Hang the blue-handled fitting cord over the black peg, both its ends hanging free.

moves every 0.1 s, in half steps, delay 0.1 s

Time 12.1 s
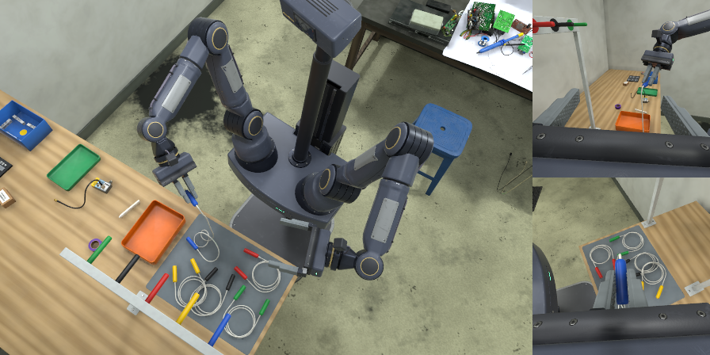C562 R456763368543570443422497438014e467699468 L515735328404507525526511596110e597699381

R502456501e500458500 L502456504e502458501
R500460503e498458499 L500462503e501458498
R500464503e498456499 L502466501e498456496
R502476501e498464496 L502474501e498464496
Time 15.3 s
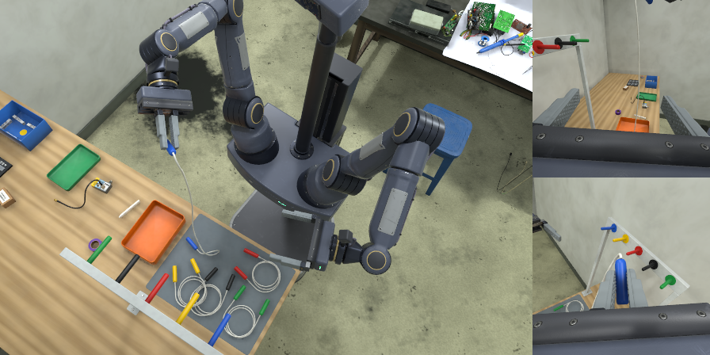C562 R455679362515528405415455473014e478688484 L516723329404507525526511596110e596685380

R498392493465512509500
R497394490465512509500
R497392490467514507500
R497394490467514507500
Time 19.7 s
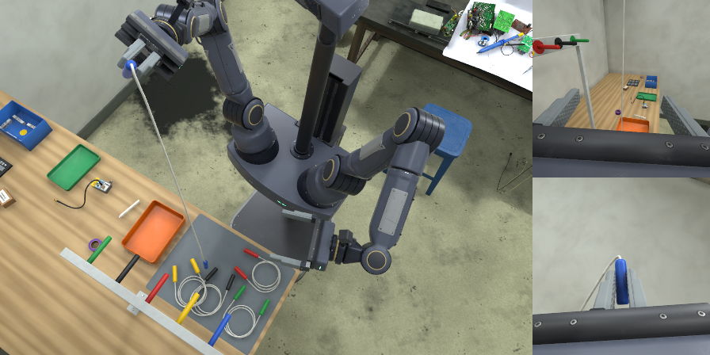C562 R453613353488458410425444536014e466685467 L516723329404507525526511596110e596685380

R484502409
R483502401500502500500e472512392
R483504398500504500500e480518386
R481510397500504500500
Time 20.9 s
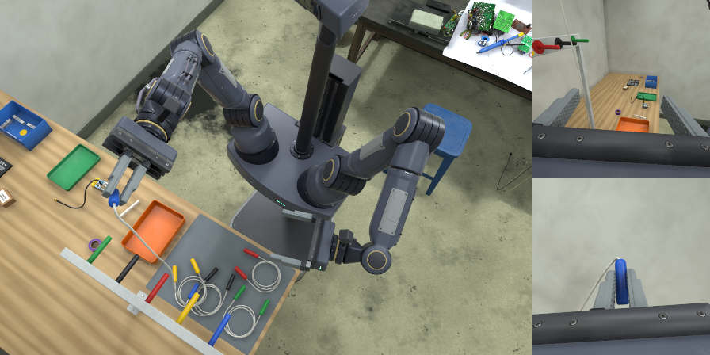C562 R447644313478487403424440526014e460687440 L516723329404507525526511596110e597684380

R502612504535506491500e518492516
R495612491532508492500e511496496
R488610480531508493500
R483606469529506492500
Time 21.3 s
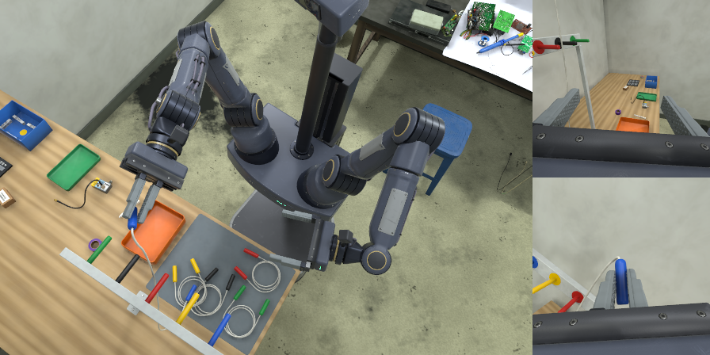C562 R447669313473513405422439514014e464685444 L516723329404507525526511596110e597685380

R476598466526506492500
R465586473521506493500
R454574487516506495500
R443552509510502497500
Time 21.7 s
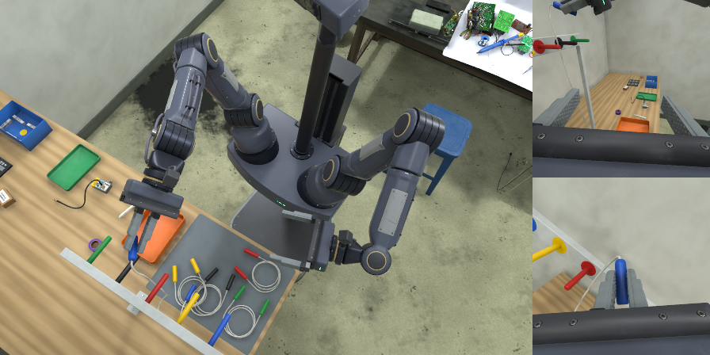C562 R441691306470533410419442506014e462687436 L516723328404507525526511596110e597685380

R439538523504500498500
R448546525
R465562519
R483576509
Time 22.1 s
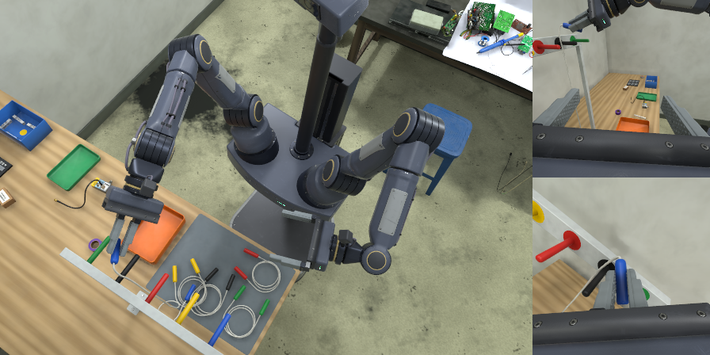C562 R429703309469537412418443504014e458688437 L515723329404507525526511596110e597685380

R495584504e515494494
R500586500503500500500e529492482
R501586498e532494472
R497592498504502498500e532498462
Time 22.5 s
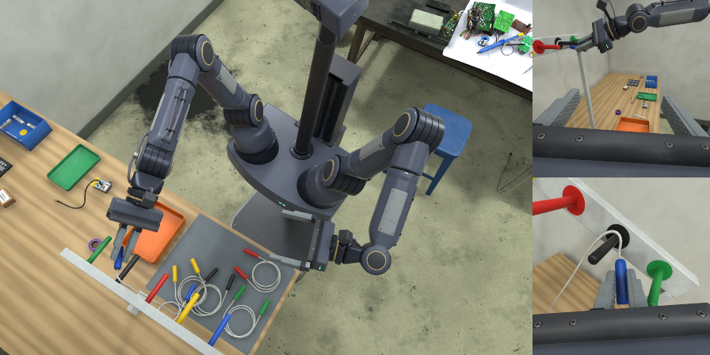C562 R426720310470538413418443504014e461687437 L516723328404507525526511596110e597685380

R491592495507504498500e530502452
R487596490510504497500e519510444
R484604488511504496500
R481606485514506495500
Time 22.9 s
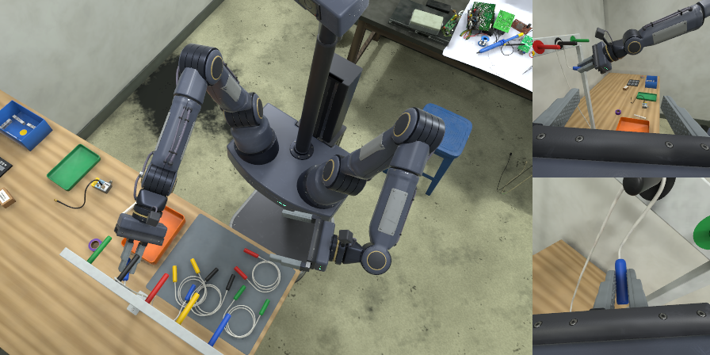C562 R425741308469543415417445503014e467688427 L516723329404507525526511596110e597685380

R481606485515506494500
R484604488514506495500
R487604490511504496500
R494608495511504496500
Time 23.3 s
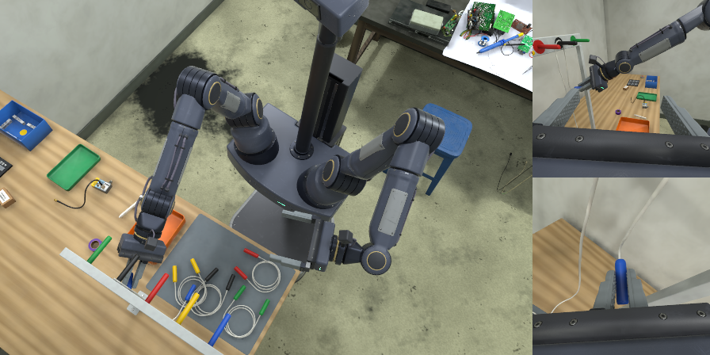C562 R420764304467552422415448501014e466694413 L516723328404507525526511596110e597685380

R497606500508504496500e496542444
R504604505506502499500e495542448
R508604509503502500500e495544451
R511606511e498548450
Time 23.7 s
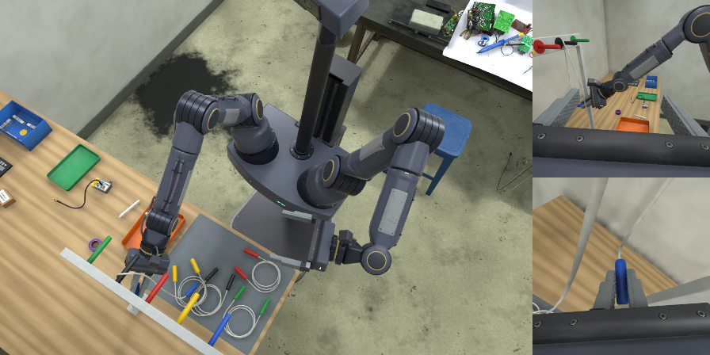C562 R420788303467558426413450500014e465703401 L516723328404507525526511596110e597684380

R515602514e500550452
R516594515e499550456
R513582513e489548466
R510564510
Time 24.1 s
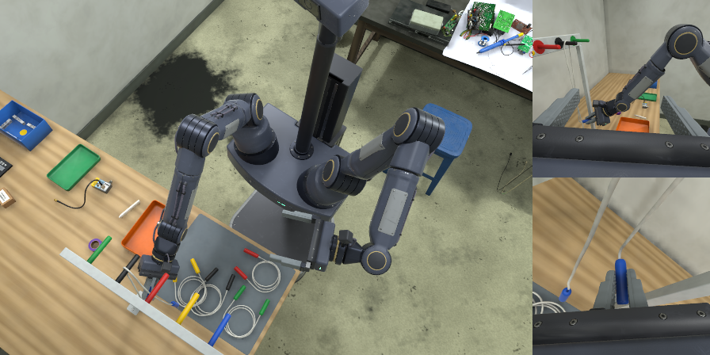C562 R423811305466558426413450500014e465714390 L516723328404507525526511596110e597684380

R507542508
R504520505
hold
R500498503
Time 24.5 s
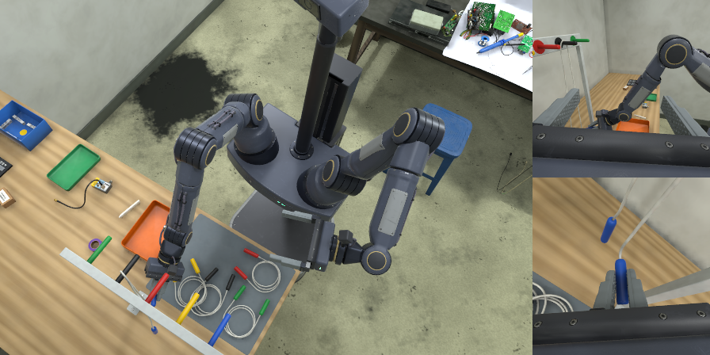C562 R424821307466558426413450500014e463720386 L516723328404507525526511596110e597684380

hold
hold
hold
hold
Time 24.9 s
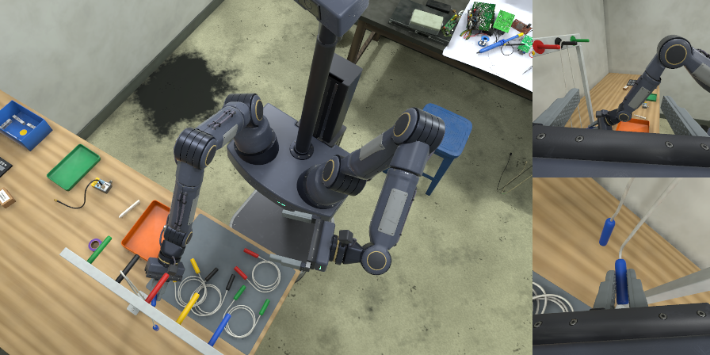C562 R424821307466558426413450500014e463720386 L516723328404507525526511596110e597685380

hold
hold
hold
hold
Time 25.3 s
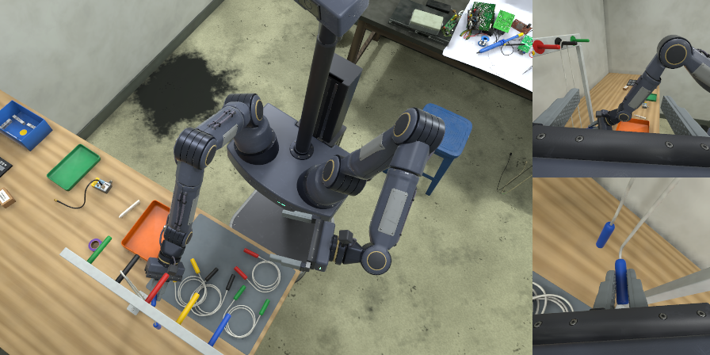C562 R424821307466559426413450500014e463720386 L516723328404507525526511596110e597685380

R499498502
hold
hold
hold
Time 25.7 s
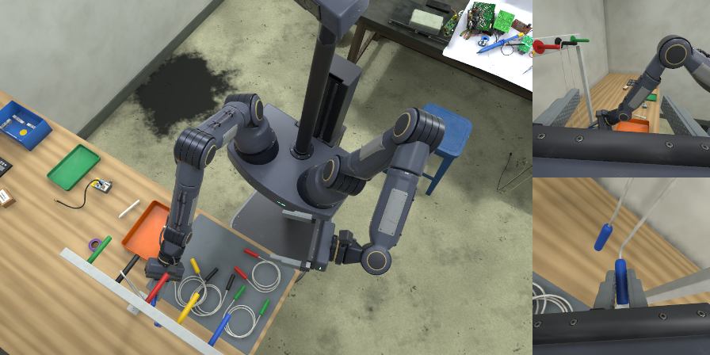C562 R424821306466559426413450500014e463720386 L516723328404507525526511596110e597685380

hold
hold
hold
hold
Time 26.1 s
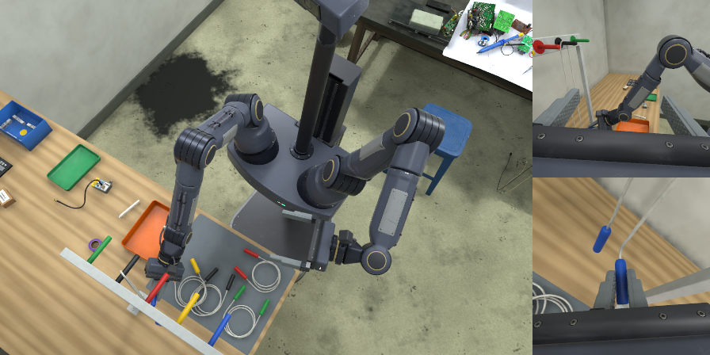C562 R424821306466558426413450500014e462720386 L516723328404507525526511596110e597685380

hold
hold
hold
hold
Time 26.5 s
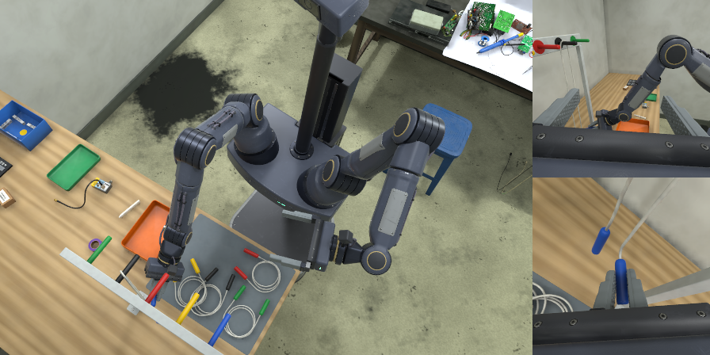C562 R424821306466558426413450500014e463720386 L516723328404507525526511596110e597685380

hold
hold
hold
hold
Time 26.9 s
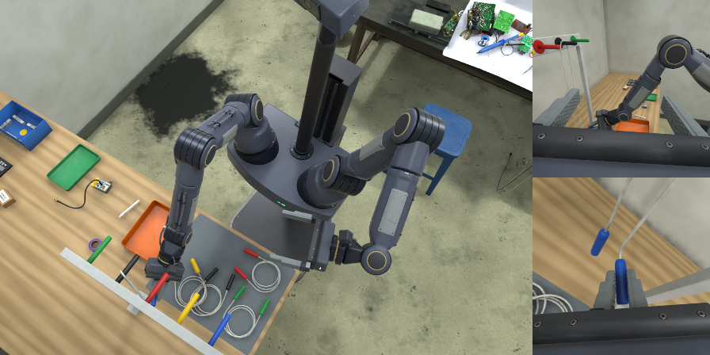C562 R424821306466559426413450500014e463720386 L516723328404507525526511596110e597685380

hold
hold
hold
hold
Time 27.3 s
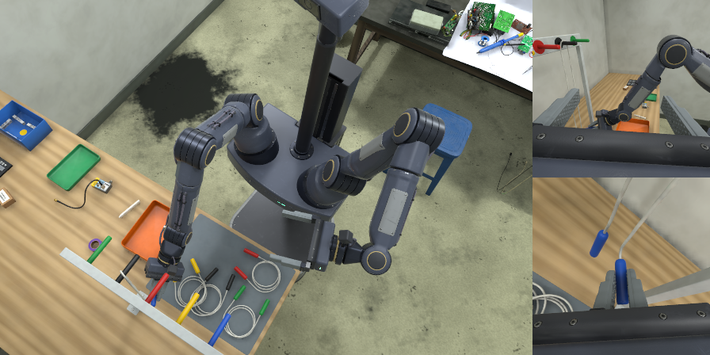C562 R424821306466559426413450500014e463720386 L516723328404507525526511596110e597685380

hold
hold
hold
hold
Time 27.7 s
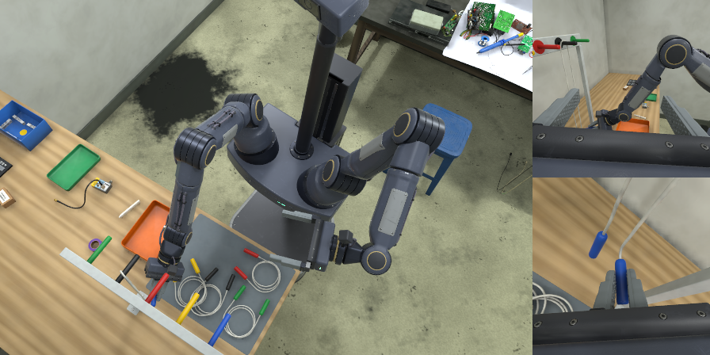C562 R424821306466558426413450500014e463720386 L516723328404507525526511596110e597685380

hold
hold
hold
hold
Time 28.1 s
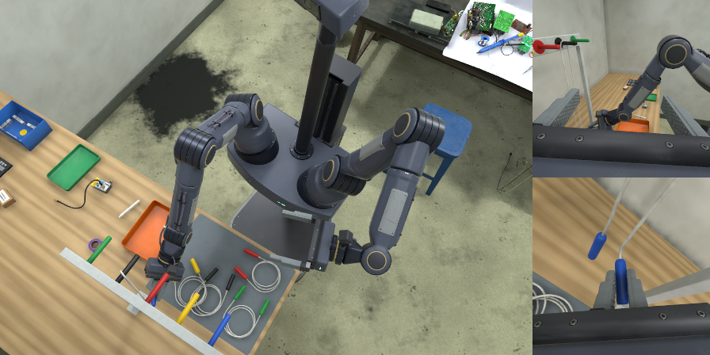C562 R424821306466559426413450500014e463720386 L516723328404507525526511596110e597685380

hold
hold
hold
hold
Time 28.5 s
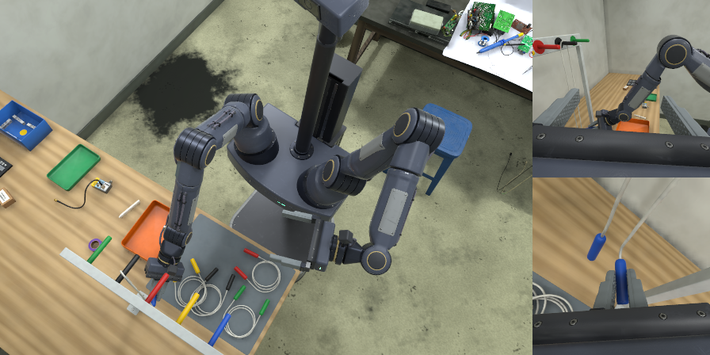C562 R424821306466558426413450500014e463720386 L516723328404507525526511596110e597685380

hold
hold
hold
hold
